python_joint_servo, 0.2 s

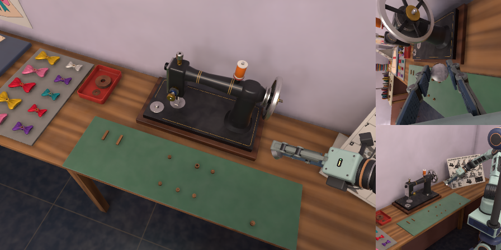R joints 68 55 40 92 26 59 -63, 540 -149 147, 36 75 -56, 30 -66 -69, 39. Torso joints 379. Base. Camera 143 31 750, 53 12 -84, 30 -95 6
arm.servo_j([1.195, 0.959, 0.703, 1.599, 0.457, 1.028, -1.105])
arm.gripper.move(0.039)
torso.move(0.379)
base.move(0.000, 0.000, 0.000)

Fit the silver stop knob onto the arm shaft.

arm.servo_j([1.171, 1.039, 0.687, 1.456, 0.502, 1.144, -0.994])
arm.gripper.move(0.000)
